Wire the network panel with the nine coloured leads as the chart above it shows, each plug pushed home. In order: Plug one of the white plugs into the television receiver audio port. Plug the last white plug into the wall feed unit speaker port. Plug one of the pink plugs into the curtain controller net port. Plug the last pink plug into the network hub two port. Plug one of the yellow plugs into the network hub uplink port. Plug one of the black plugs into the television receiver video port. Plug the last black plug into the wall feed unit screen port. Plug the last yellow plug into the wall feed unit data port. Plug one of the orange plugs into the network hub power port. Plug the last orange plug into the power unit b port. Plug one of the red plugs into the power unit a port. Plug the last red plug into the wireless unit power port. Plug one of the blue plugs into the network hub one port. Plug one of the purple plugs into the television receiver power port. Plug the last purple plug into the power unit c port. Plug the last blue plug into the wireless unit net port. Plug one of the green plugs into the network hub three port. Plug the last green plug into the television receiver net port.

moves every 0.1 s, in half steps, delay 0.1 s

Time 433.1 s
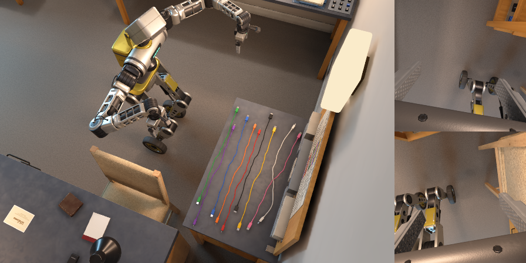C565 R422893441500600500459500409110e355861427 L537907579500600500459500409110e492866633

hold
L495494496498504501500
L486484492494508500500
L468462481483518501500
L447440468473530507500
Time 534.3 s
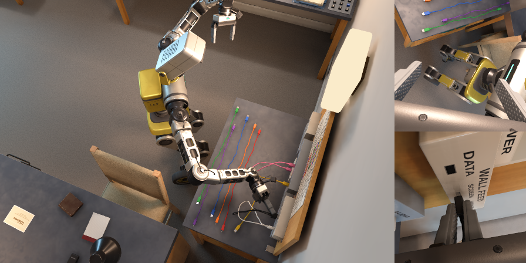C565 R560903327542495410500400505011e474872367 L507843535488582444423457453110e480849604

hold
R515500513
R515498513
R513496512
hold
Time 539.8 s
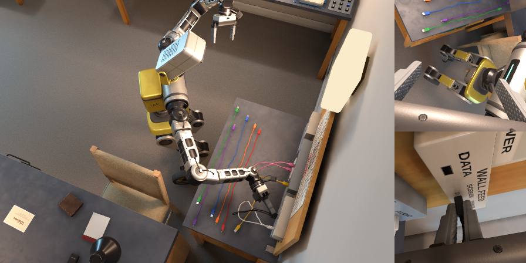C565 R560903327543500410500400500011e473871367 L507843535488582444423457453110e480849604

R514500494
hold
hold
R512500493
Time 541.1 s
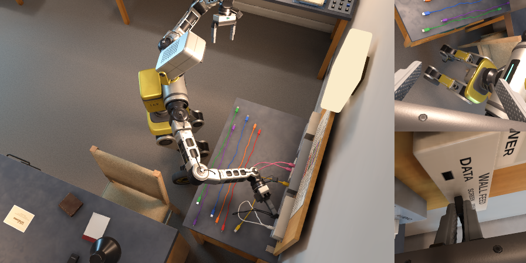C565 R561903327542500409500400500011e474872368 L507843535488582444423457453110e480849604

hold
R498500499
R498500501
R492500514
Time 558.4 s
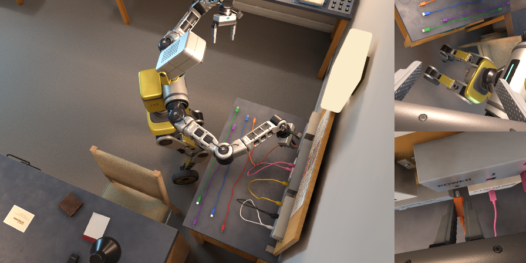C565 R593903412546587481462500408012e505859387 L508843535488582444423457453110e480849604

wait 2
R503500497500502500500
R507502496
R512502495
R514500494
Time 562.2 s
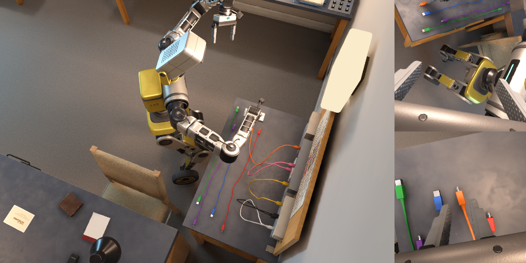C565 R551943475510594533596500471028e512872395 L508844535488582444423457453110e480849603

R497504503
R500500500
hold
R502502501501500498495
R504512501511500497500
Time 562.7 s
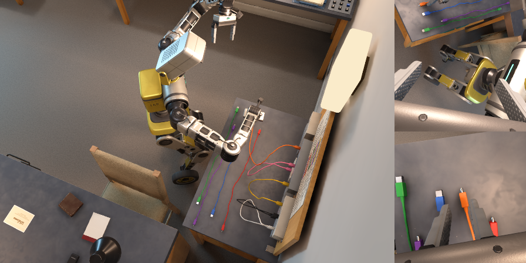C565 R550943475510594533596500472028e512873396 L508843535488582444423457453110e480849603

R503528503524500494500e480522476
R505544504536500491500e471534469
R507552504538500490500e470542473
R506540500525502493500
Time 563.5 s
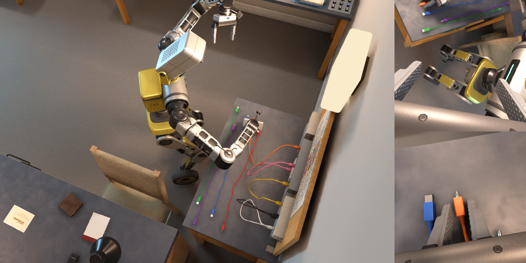C565 R552955476517580557596500472023e506882390 L508843535488582444423457453110e480849604

hold
hold
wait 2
R500488500
R505472497499504502500
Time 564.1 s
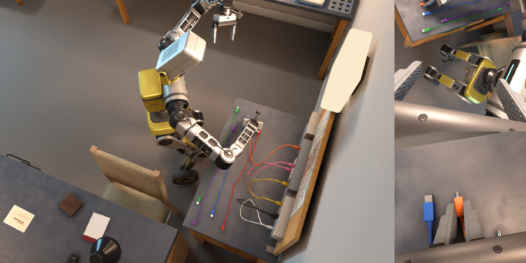C565 R552955476517580558596499472012e506882390 L508843535488582444423457453110e480849604

R515454490496516505500
R526442482495528511500
R544432471496544515500
R554432457495560519500
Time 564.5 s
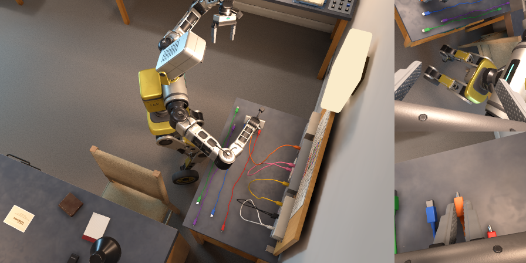C565 R555946474521582554592503461012e505878388 L508843535488582444423457453110e480849604

R552438442497566518500e493462488
R542450433499568512500
R539468434498568506500
R542484441498568499500
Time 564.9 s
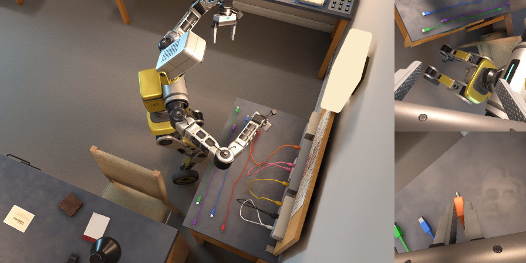C565 R566932461533586539562512423012e503870385 L508844535488582444423457453110e480849604

R555500451496570493500
R567510461493570488500
R574514467491572487500e544504550
R575516469489572487500
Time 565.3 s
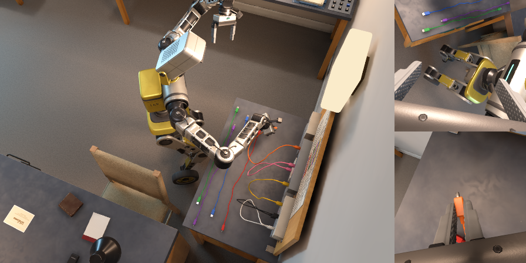C565 R578931450551585514515508401012e505870387 L507843535488582444423457453110e480849604

R577514470489564488500
R573516471490552493500
R566514473495534496500
R557514476496516499500
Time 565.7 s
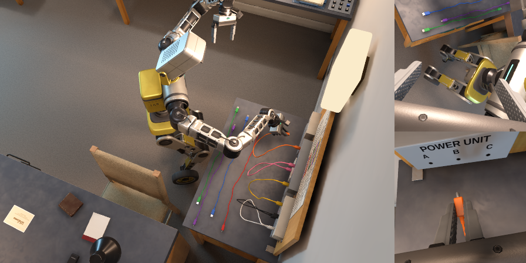C565 R594935443556581482468501405012e516873402 L508843535488582444423457453110e480849603

R543510481
R527508487500500500500
R514504494
R504502499
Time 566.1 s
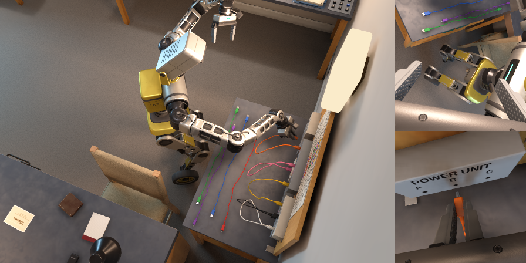C565 R604937438555580476461499408012e519875408 L508843535488582444423457453110e480849603

hold
hold
R500500500499500498500
R502500501499500496500
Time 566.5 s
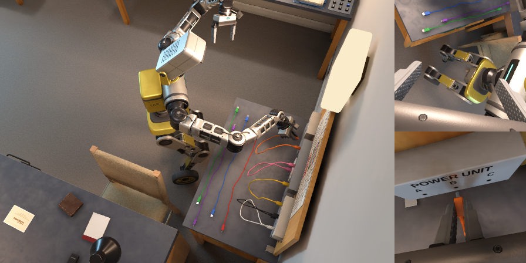C565 R604937438556580476461499408012e519875408 L508843535488582444423457453110e480849603

R509500498
R514500494
R516500494
R516500494
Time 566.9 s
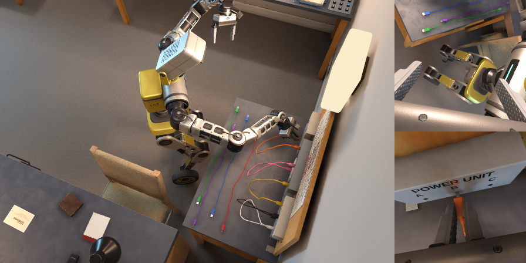C565 R606937437556579476461500408012e519876409 L508843535488582444423457453110e480849603

R521500493
R524500490
R521500491
hold
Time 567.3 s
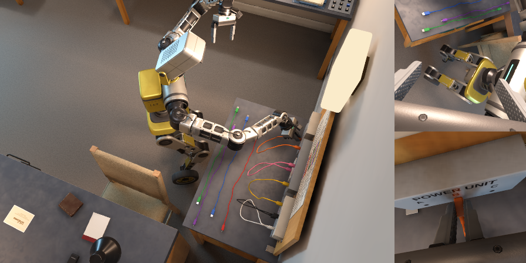C565 R608937437555580476461500408012e520876411 L507843535488582444423457453110e480849603

hold
R509500496
R504500499499498496512e499492496
R502500499
hold
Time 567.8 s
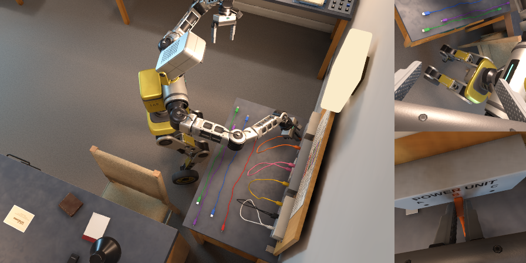C565 R609937436556579476461500408024e520875411 L508844535488582444423457453110e480849603

hold
R498498501
R491488504
R479474507500502500509
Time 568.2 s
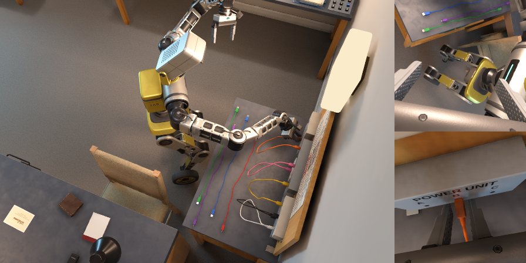C565 R609937437557579476462500408024e520875410 L508843535488582444423457453110e480849603

R457460513502506501500
R431450516503510505500
R407450513506520508500
R389456510509530511500e483472464
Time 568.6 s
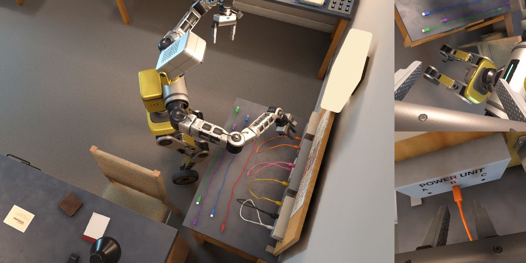C565 R599929439555580475458500409033e517871405 L508843535488582444423457453110e480849603

R379462507511534513500e480474467
R376466504513534514500e480482467
R383472488511532513500e474488461 Le497498503
R393480468509530511500e466490453 Le496498501
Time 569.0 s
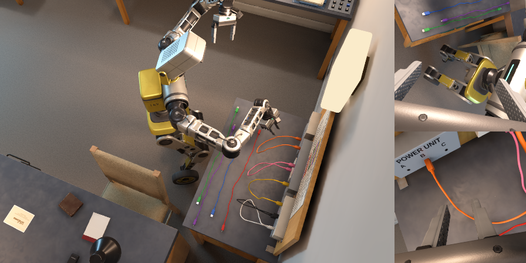C565 R574920441542586471438504422033e513866396 L508843535488582444423457453110e480849604

R399486445508530508500
R401490424508528508500
R400492413509528507500
R400494412509528507500
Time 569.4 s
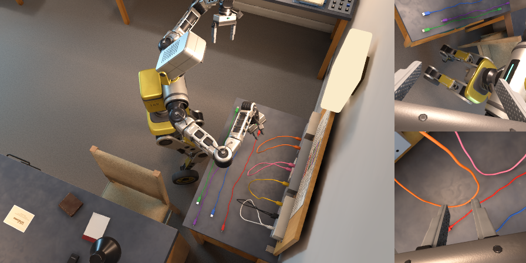C565 R551916430530590469423504437033e501865383 L508843535488582444423457453110e479849604

R402494412509528507500
R403494410507528506500
R401492410507526506500
R402494412509526505500
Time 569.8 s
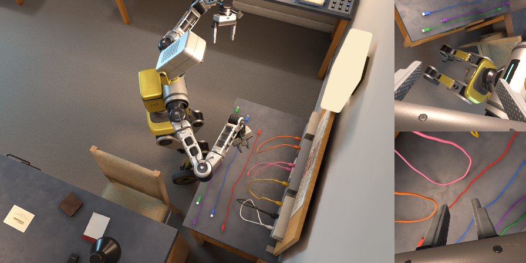C565 R526914409520593470410505457033e469867366 L508843535488582444423457453110e479849604

R412500408507526504500e351518483
R423508404505524504500e359522498
R446524395503522503500e383516510
R469540389499520502500e413506513 Le502502499
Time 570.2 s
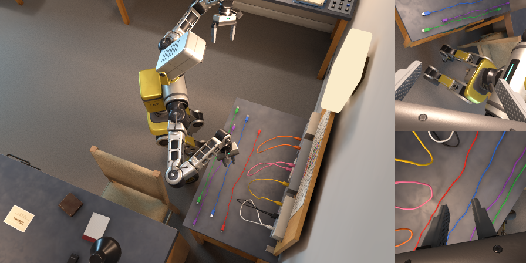C565 R510914391513595472404505472033e445870364 L507843535488582444423457453110e479849604

R483546389498516501500e444498513
R490548389497514503500e466498509
R491548385497514503500e477500506
R490552381496514501500e491500504
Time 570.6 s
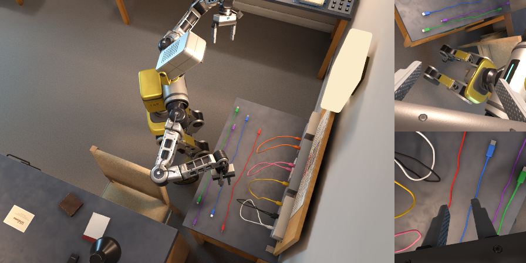C565 R505924367508595470401503485033e430870367 L508843535488582444423457453110e479849604

R493552379496516501500e504500499
R492552381495516503500e514500496
R493550386496514501500e527500493
R493546394498512501500e529504494
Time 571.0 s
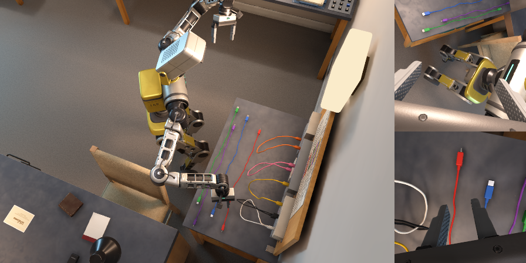C565 R502935341502595468400501497033e430871367 L508843535488582444423457453110e479849604

R496534420498510501500
R500520450498506501500
R503508476
R502502492
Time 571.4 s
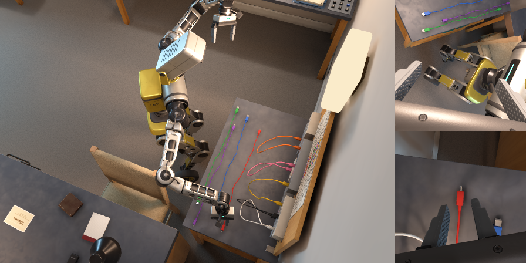C565 R500943322498594466400499504033e437871365 L508844535488582444423457453110e479849604

hold
hold
R500516500484502499500
R501532498467504499500
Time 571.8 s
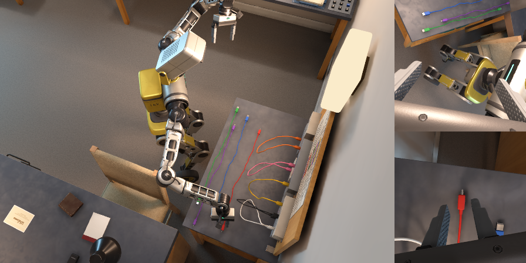C565 R500944322498593465400500505033e437871365 L508843535488582444423457453110e479849604

R502542499462502502500
R502546499462502502500
R502538501475500499500
R500522500
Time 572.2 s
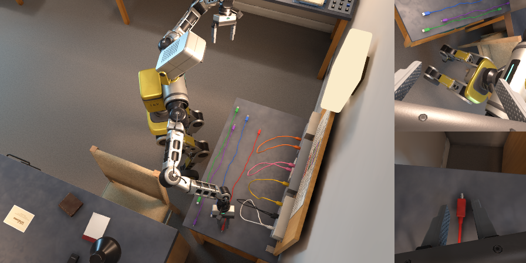C565 R501953322496580441400500506033e442870364 L508844535488582444423457453110e479849604

R498510499
R500502500500500500467
hold
R500500500
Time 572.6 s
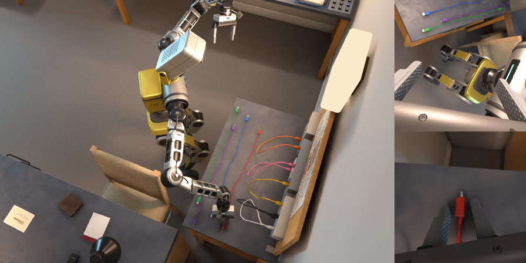C565 R501955322497579439400501506015e444870364 L508843535488582444423457453110e479849604

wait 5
R498502499
hold
hold
R499490502
R498474508502500501500e474506503
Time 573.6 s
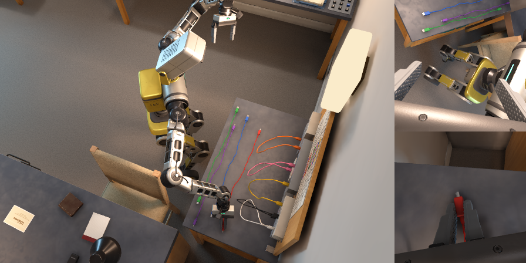C565 R501955322497579439400501506012e444870364 L508844535488582444423457453110e479849604

R494454529506492500500e448500506
R491440554511484499500e430494511
R490438580513478497500
R496444603515474498500
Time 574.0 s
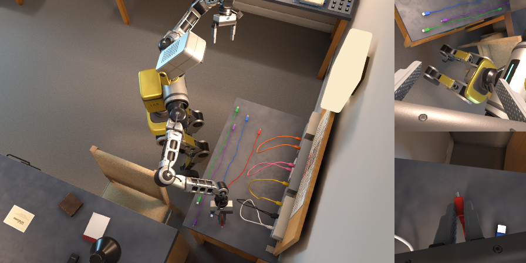C565 R499946328501582443400501500012e434870366 L508844535488582444423457453110e479849604

R514458614513472499500
R533472617510472501500e502502499
R545480619508474502500
R551484620506474502500
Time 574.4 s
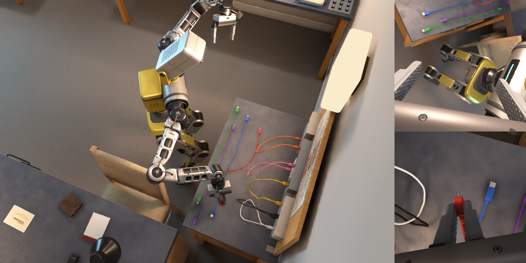C565 R502936352513587452402503480012e427868368 L507843535488582444423457453110e479849604

R553486621504474499500
R551484620504474499500
R551484620506474502500
R552484619506476502500
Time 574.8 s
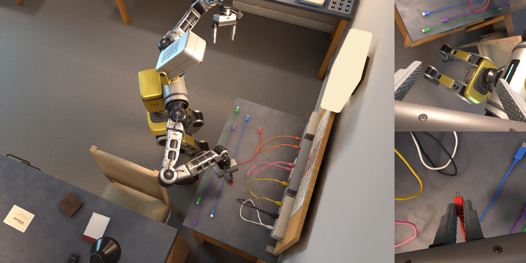C565 R514932378522588458408504461012e442868364 L508843535488582444423457453110e479849604

R552484619504476501500
R552484619504474501500
R552486619504474501500
R552486619504474501500e628488547
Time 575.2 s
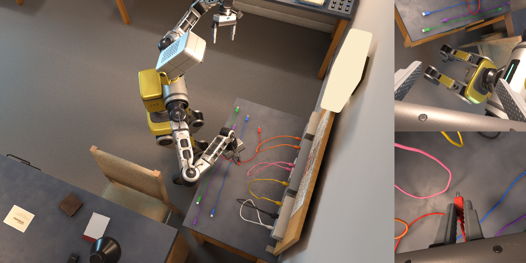C565 R525929405528590466417504444012e468868366 L508843535488582444423457453110e479849604

R551484620503474503500e618482560
R554484617503474503500e608484566
R556488611504476501500e594490572
R563492601502476499500e579490572
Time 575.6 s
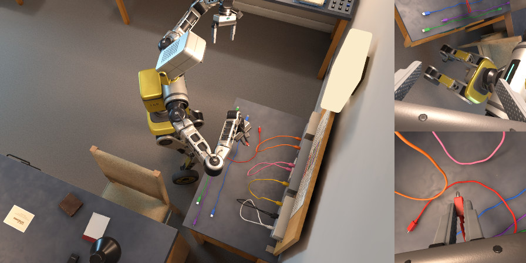C565 R537925431532591473430504429012e495866378 L508844535488582444423457453110e479849604

R583502575497478495500e563496565
R602514550494480492500e548502557
R617522529491480489500e539508553
R626526517489480487500e534514549
